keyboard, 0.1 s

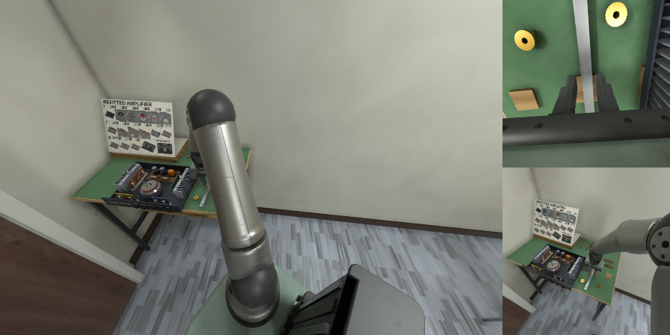R -217 644 545, 0 100 0, -99 0 15, 24. Camera 689, 0 70 71, 100 0 0

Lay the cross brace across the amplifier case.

> d1 f7 w9
